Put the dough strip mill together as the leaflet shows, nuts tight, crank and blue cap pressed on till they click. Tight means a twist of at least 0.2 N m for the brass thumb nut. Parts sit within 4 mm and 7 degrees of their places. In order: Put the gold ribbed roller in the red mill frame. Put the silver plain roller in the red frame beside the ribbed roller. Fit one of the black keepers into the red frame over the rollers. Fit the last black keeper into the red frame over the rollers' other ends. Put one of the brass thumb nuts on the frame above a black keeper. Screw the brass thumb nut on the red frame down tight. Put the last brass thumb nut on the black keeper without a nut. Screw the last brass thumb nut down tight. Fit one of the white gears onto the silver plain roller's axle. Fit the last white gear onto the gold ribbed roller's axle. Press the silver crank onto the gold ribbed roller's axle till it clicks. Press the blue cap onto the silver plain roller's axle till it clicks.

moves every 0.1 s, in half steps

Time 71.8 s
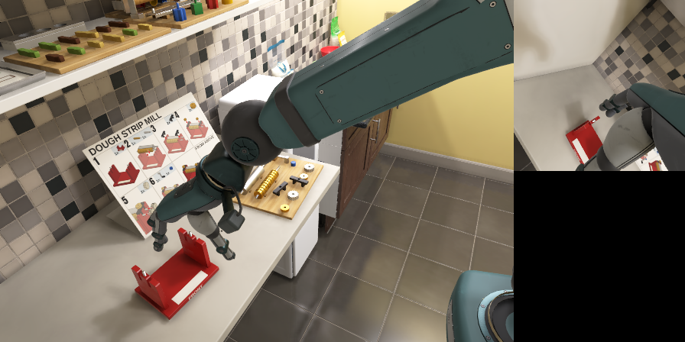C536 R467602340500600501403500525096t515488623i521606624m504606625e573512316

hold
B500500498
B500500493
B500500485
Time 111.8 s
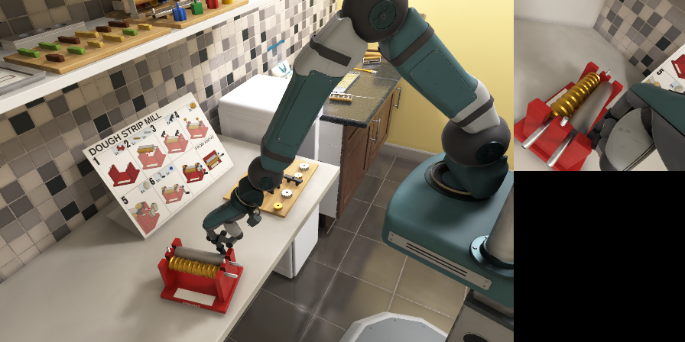C536 R467659388499598482402503522000t521544580i518546624m506544574e544532396

R502454510500502500500
R500448504
R500466500
R500488500
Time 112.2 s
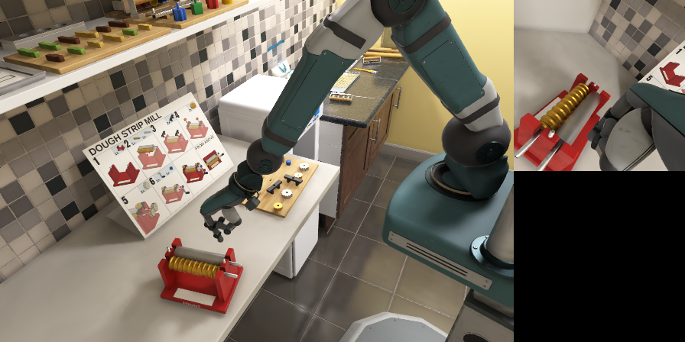C536 R467649389498598482403503522000t521544580i517547624m506544574e550527396

hold
hold
Ri500501500
Rt500500508i499509503
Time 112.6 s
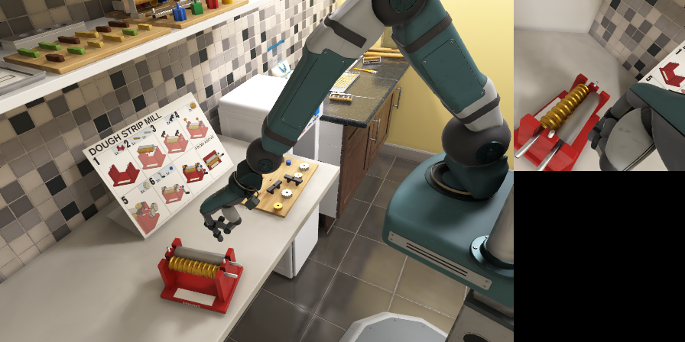C536 R467649389499598482403503522000t521544581i517548624m506544574e550527396

Rt498492529i497528505
Rt496468542i498545502
Rt495450533i499546497
Rt497455515i501531495
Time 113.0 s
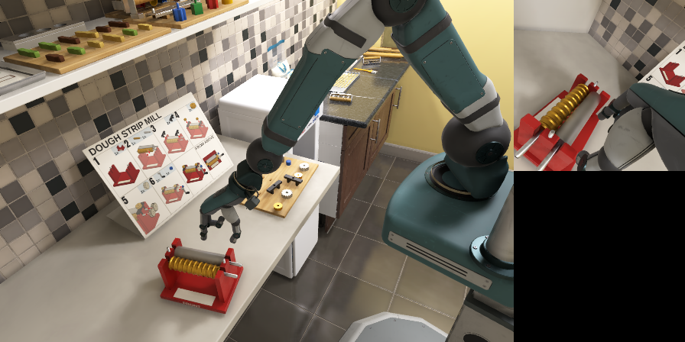C536 R467649389499598482403503522048t516507625i515597626m506544574e550527396

Rt498472501
Rt499488498
hold
R503498503t500507501i499495502
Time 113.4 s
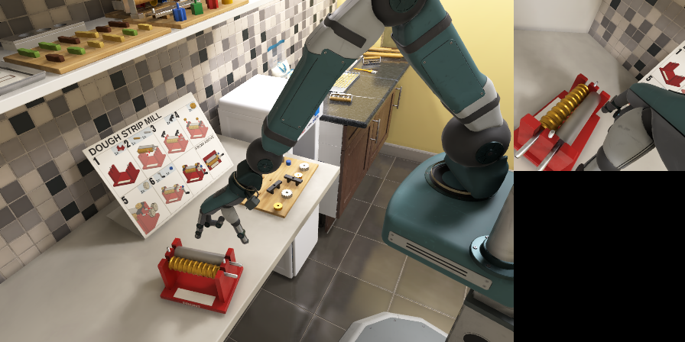C536 R467649389499598482403503522071t515489623i516605624m506544574e550527396

R511490520500504500500t500511501i499489501
R520486544503508499500t500514501i500489501
R532496578503512499500t500511500i500488500
R546512607505518498500t500511500i500488500
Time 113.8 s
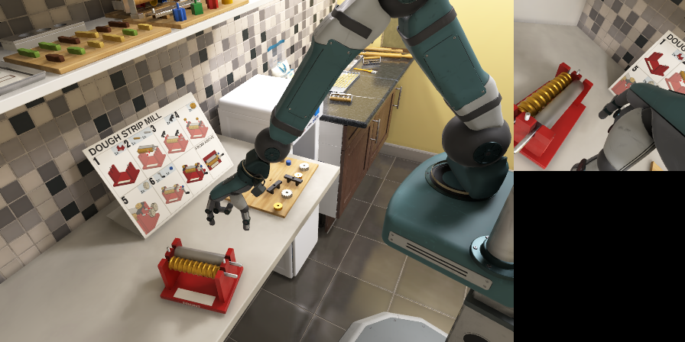C536 R471648399498599483404503528050t515503625i515592625m506544574e553525400

R550520622506520496500t500511500i500488500
R553520625506522496500t500512500i500488500
R553522625506524496500t500510500i500488500
R554524628504524495500t500509500i500488500
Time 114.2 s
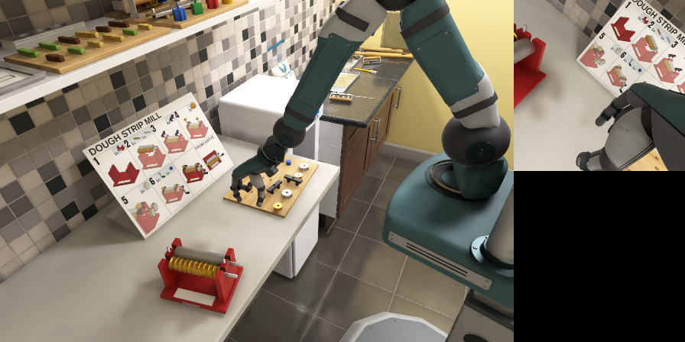C536 R484653427498599487411504545026t515518625i515574626m506544574e556525410

R554528628504524495500t500508500i500488500
R554530628506524496500t500510500i500494500
R554530628504522495500t500503500i500498500
R552528622504522495500t501507498i501491498m500500499
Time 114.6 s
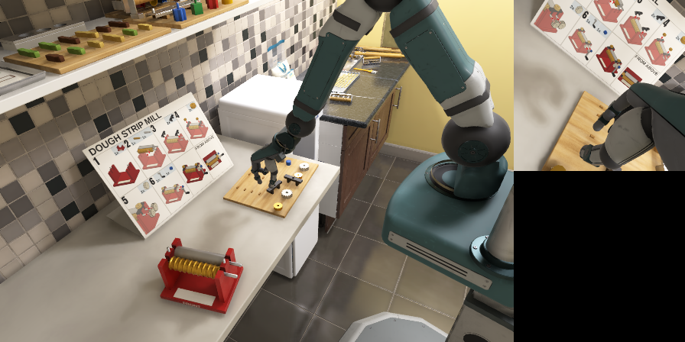C536 R494659453500600490420506560014t515526625i515566626m506544574e556528421

R542534596503516497500t500504500i500497500m500499500
R528534565503510497500t501508498i501493498m500500499
R515522535t499501501i499502501m500500501
R507508514
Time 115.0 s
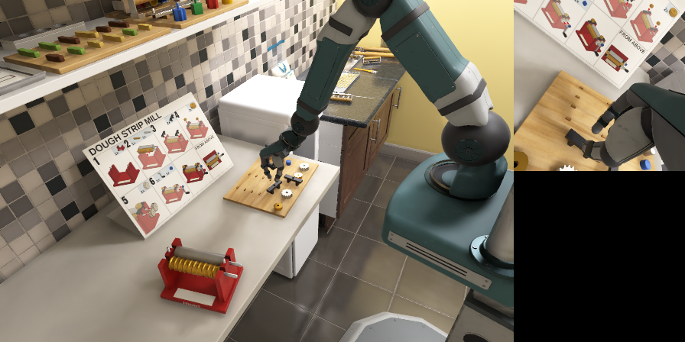C536 R499665465501600492425506565006t515531624i516562625m506543574e555532430

Rt499498501
Rt500499500i500501500
R501500503500502500500
hold
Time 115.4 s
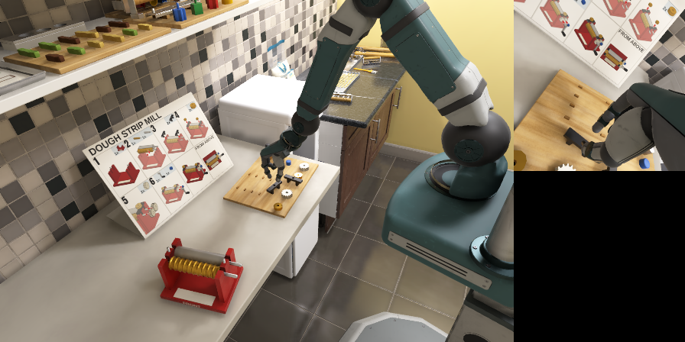C536 R500665465500600492425506566009t515530624i515563626m506543575e555532430

R500510500500500500500
R501532503
R500542504
R501538503
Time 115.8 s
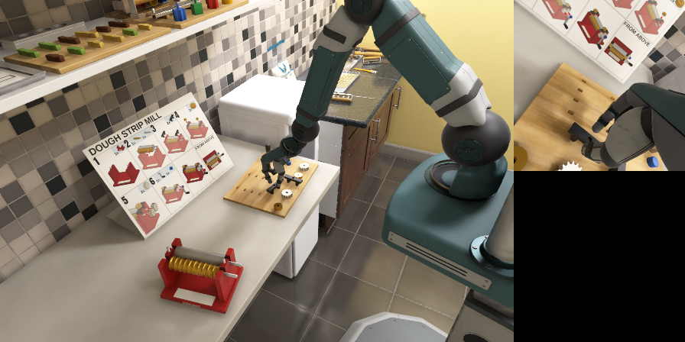C536 R500672466501600492425506566009t515530624i515563626m506544575e552536433

R502524501
hold
hold
hold
R500500500t500506500i500495500
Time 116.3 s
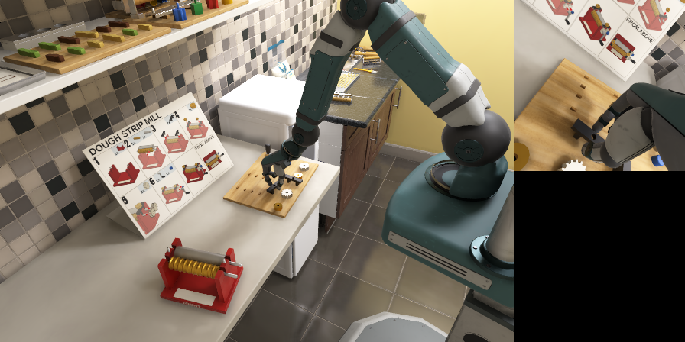C536 R500674466501600492425506566009t515530624i515563626m506544575e550538434

hold
Ri500494500
Rt500501499i500498499
Rt501506498i501493498m500500498
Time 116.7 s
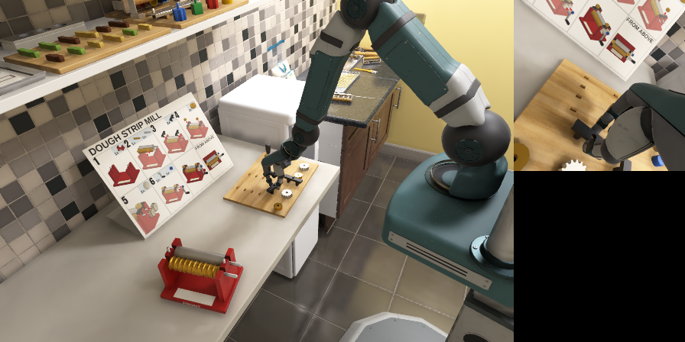C536 R500674466501600492425506566004t515533625i516559626m506544575e550538434

Rt501511496i502489496m500500497
Rt501514496i502487496m500500497
Rm500500497
R498488499m500500497
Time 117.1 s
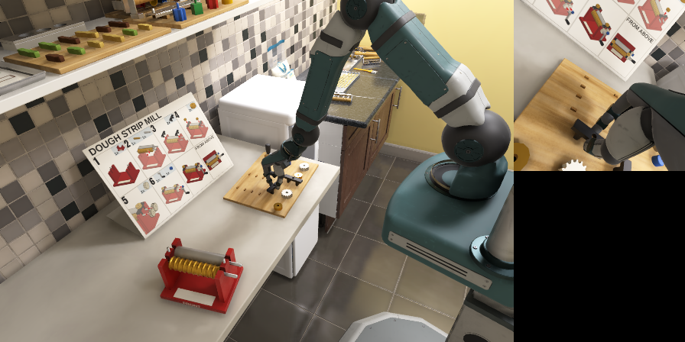C536 R500674466501600492425506566002t515535624i516559626m506544571e550538434

R497468497500498500500i502487495m500500497
R482454477501494503500m500500497
R457452445500488504500
R437458421498484505500t502513496m500500497
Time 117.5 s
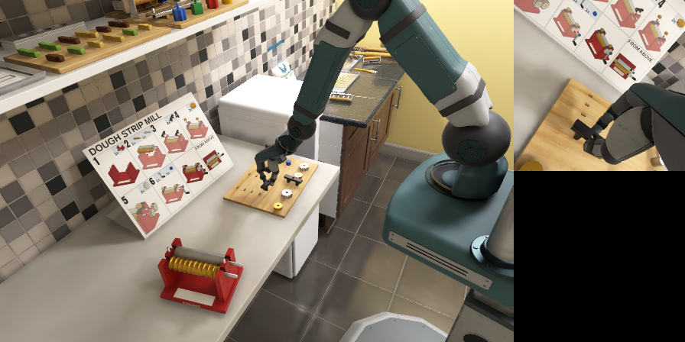C536 R493664458499600492421504561002t515535624i516558625m506544568e553533428

R424462406497484507500
R420466400496482509500i502488496m500500497
R418466399496482509500
R417466397494482508500m500500497
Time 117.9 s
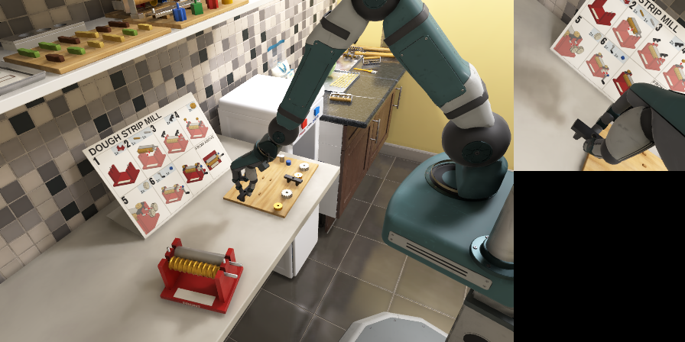C536 R476657437494599489413501550002t515535624i516558625m506544565e550530417

R417466397494484508500
R419468397494484508500
R417470397494486508500
R418470395494486508500
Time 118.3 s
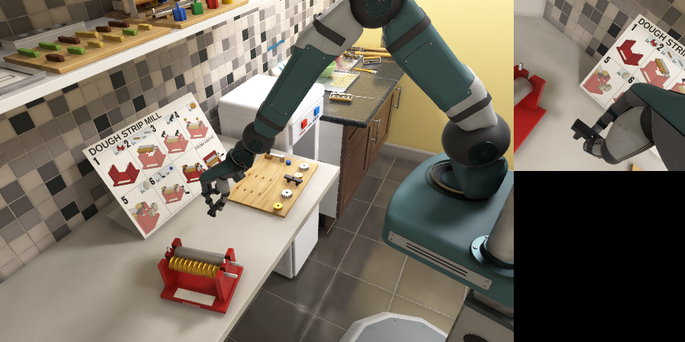C536 R458650416490598484408497540002t515535624i516558625m506544563e547531408

R420472396492488507500
R419474397492488507500
R418478399492490507500
R430490413492492507500
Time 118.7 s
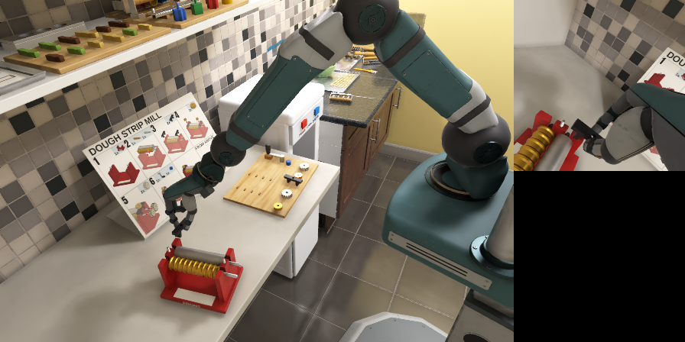C536 R441644394487597478405495532002t515535624i516558625m506544563e541535399

R450508436495494506500
R471514463
hold
hold
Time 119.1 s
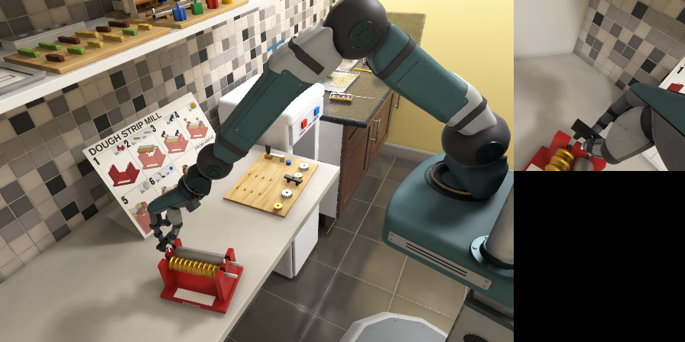C536 R436646387486596476405494530002t515535624i516558625m506544563e537539396

hold
R501500498500500500500
R500502500
R500512500499500502500
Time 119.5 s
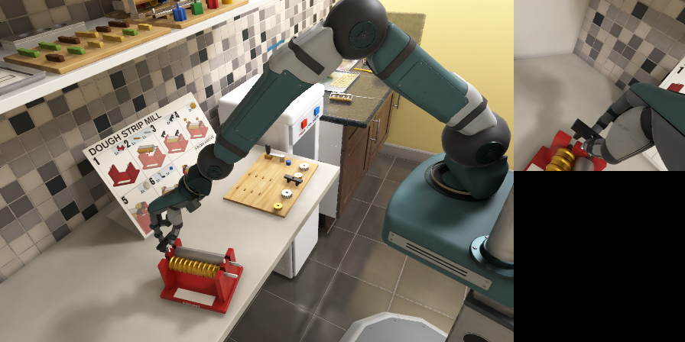C536 R436647387486596476405493530002t515535624i516558625m506544563e537539396

R502520501
R502522496
R498518495500498500500
R498516495
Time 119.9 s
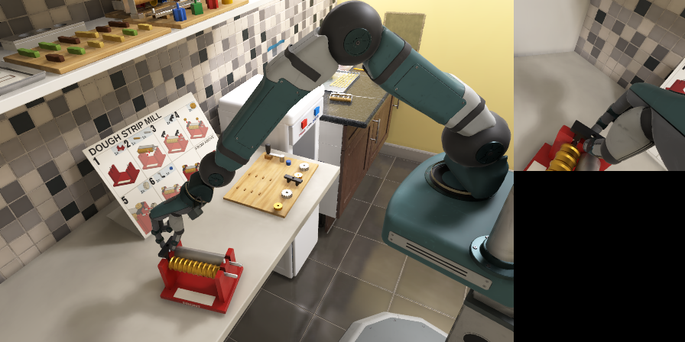C536 R435651386485596476405493529002t515535624i516558625m506544563e535542396

R499516497
R498512499500500496500
R498508499500500491500
R498504499500500489500
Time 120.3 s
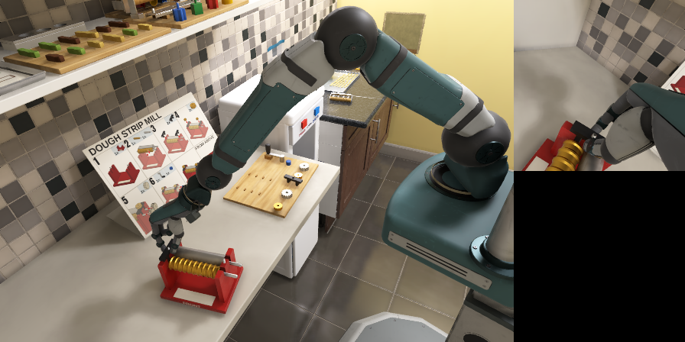C536 R435654386490596476404497529002t515535624i516558625m506544563e533544396

R498502499501500487500
R501502498501500487500
R503502497500500491500
R503502497500500496500
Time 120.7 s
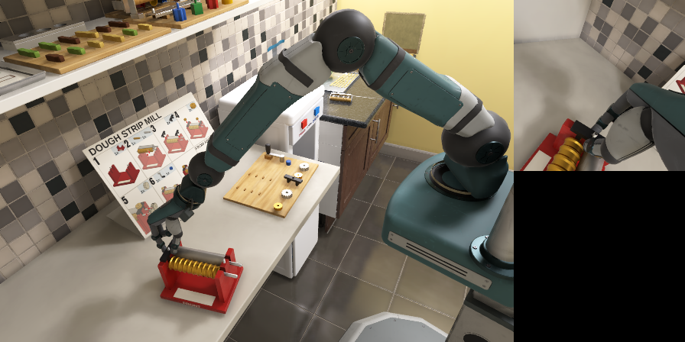C536 R436654386497597476404504529002t515535624i516559626m506544563e533544395

hold
R502500501
hold
Rt501509497i501490496m500501500
Rt500503499i500497499m500501500
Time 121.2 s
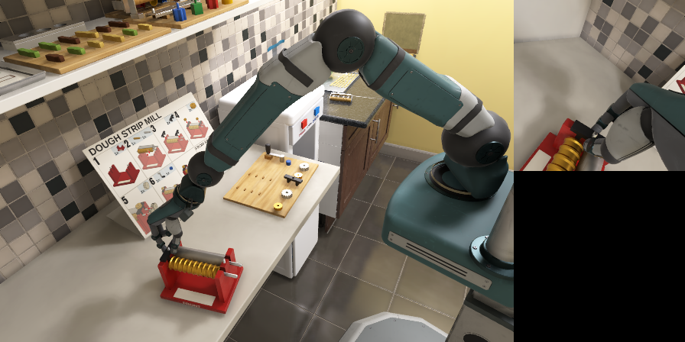C536 R436654386497597476404504529002t515535624i516559626m506544563e533545395

Rt500499500i500501500m500499500
Rt500497500i500503500m500499500
Rt500495500i500504500
Rt500487500i500513499m500501504
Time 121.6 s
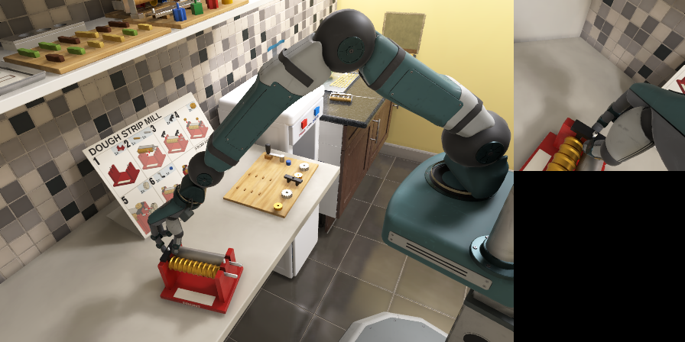C536 R436654386497597476404504529005t515533624i516562626m507544563e533544395

Rt500489500i499511499m500499504
Ri500507500m500499508
R500500500i500501500m500499507
Rm500500506
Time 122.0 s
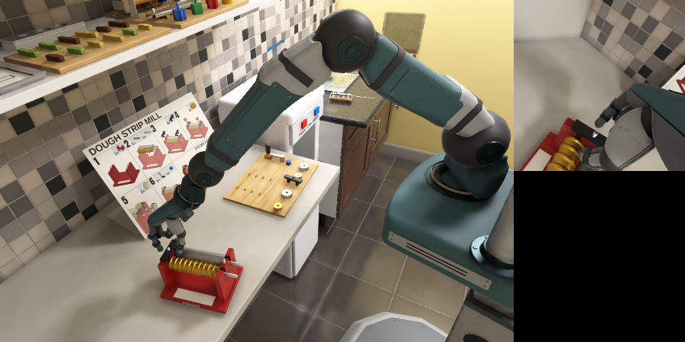C536 R436654386497597476404504529021t515522624i515573625m507543571e533545395

R500496500i500499500
R500480500
R503464503
R516460518500504500500
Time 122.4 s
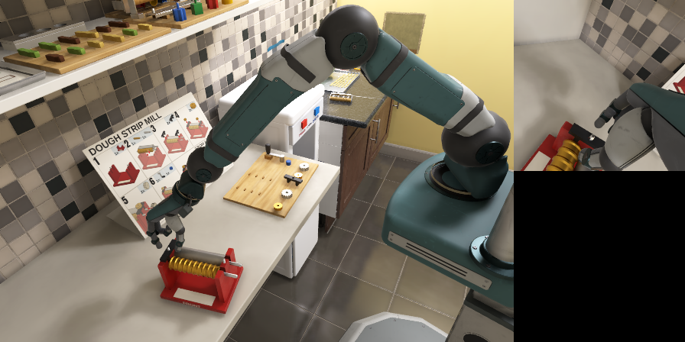C536 R436650386497597476404504529021t515521624i515572625m507543574e534542396

R534466537497508501500
R557482563497516503500
R576498585497520503500
R585508593497524503500
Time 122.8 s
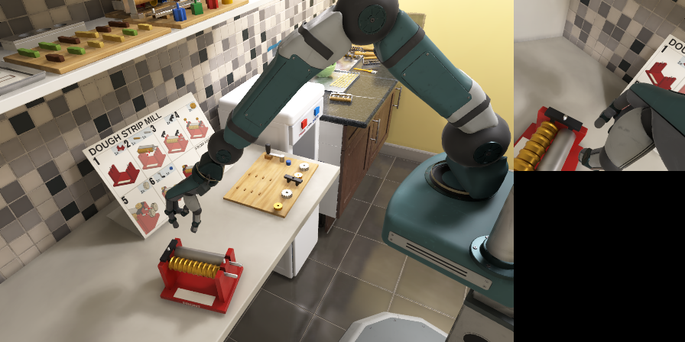C536 R447646399493596475408503539021t515521624i515572625m507543574e542534400

R587512594497526503500
R587516594497526503500
R586518596497526503500
R588520597498528504500
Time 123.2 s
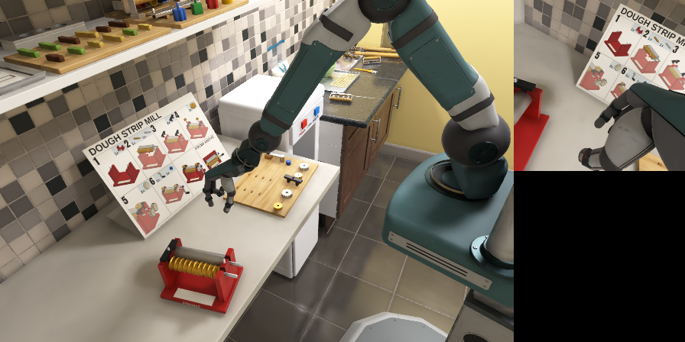C536 R465649418485595474417502556021t515521624i515572625m507543574e550528408

R588520597497530503500
R586520596497530503500
R586522596498530504500
R588522597498532504500
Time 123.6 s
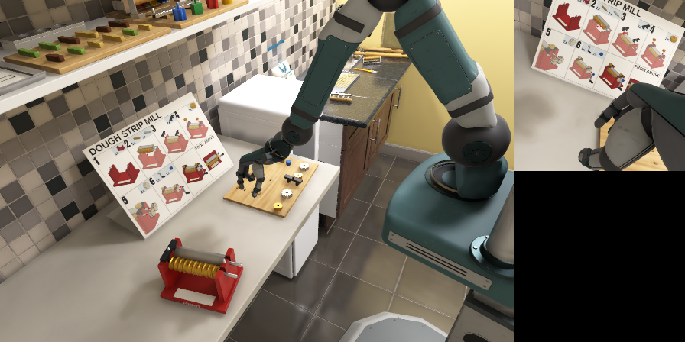C536 R484653438476594476432501574021t515521624i515572625m507543574e556526416

R588522597498534504500
R588522597498534504500
R588524597498536504500
R589526595498536504500
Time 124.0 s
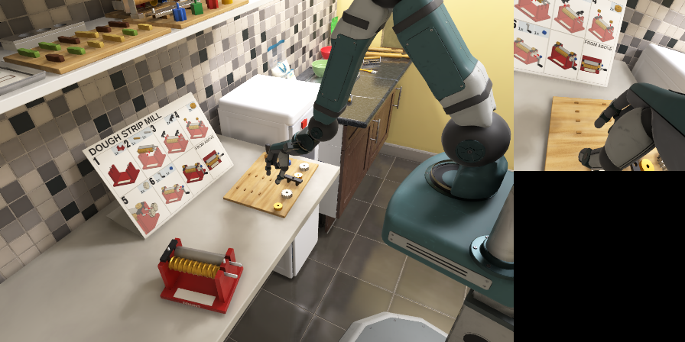C536 R502658458467593482454501589021t515521624i515572625m507543574e560527426

R584528591500534504500
R564532571501526503500
R542532548500516500500
R522522525500508500500
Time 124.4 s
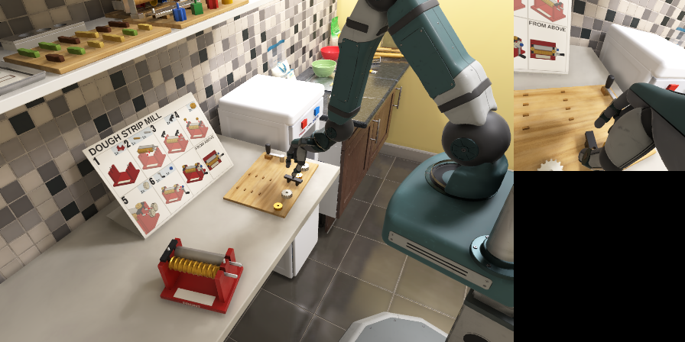C536 R515664473462592488471501596021t515521624i515572625m507543574e561532437

hold
hold
hold
hold
R502500501
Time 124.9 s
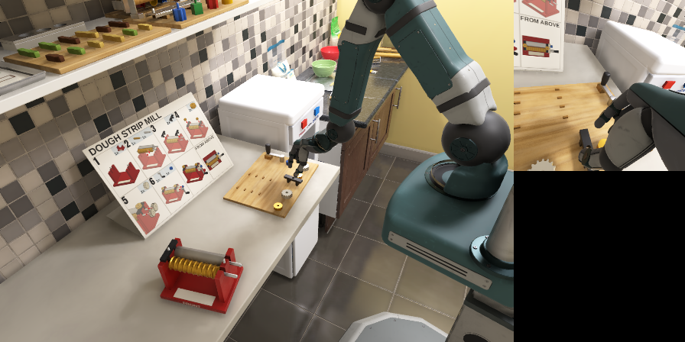C536 R516665474462592489473500596021t515521624i515572625m507543574e561532438

R502500501
R501500503500500500500
hold
hold
hold
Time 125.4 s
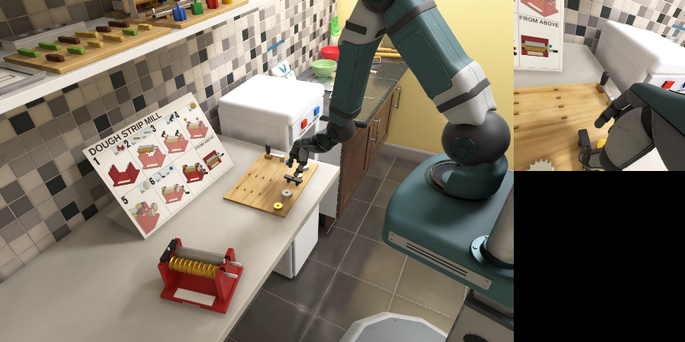C536 R516665474462592489473500596021t515521624i515572625m507543574e561533438

R501520498
R503538497
R501540498
R500530500501498498500
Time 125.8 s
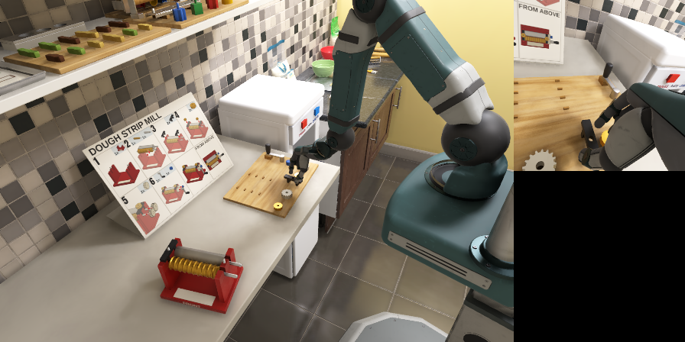C536 R516672474462592489473500596021t515521624i515572625m507543574e558537442

R497516501505486489500
R496504500510472478500
R494498499515458467500
R492498499519446463500
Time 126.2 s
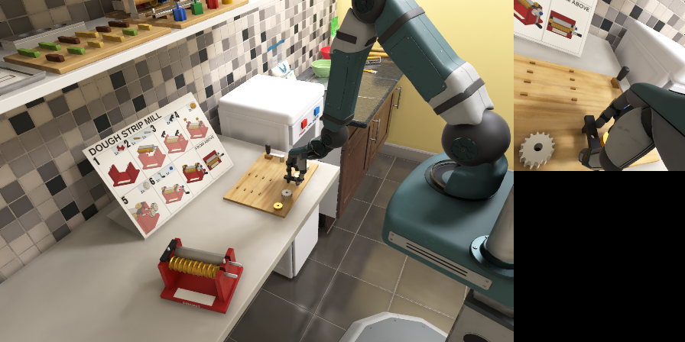C536 R516674474483598491450499586021t515521624i515572625m507543574e557538441

R493498497525440463500
R493498497528438467500
R494500493531438470500
R495500491536438474500
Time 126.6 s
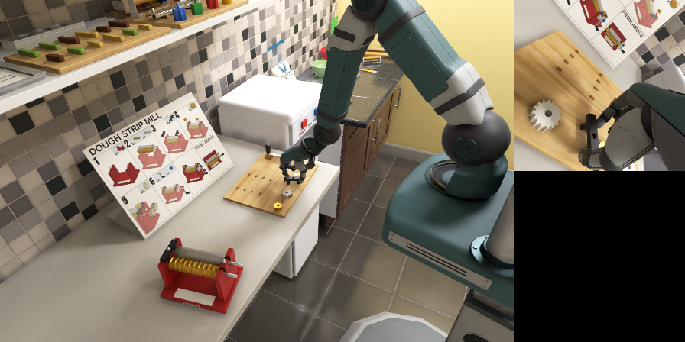C536 R516674474507599512416500554021t515521624i515572625m507543574e556536439

R497502492538442480500
R499502493535452485500
R500500496519474491500
R500498500500500500500
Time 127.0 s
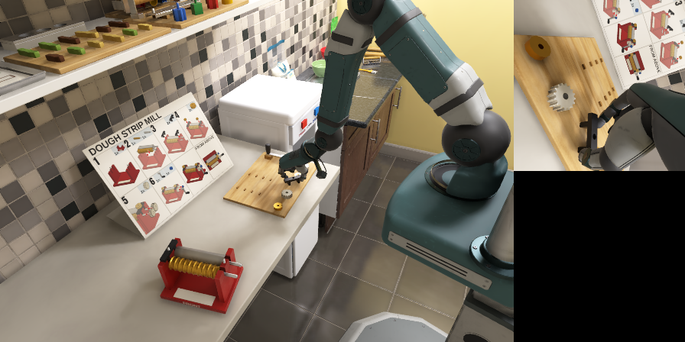C536 R516674473510594533404500529021t515521624i515572625m507543574e554537438

R500496504478530510500
R501494507461554518500
R503494508457570527500
R506496507458576534500
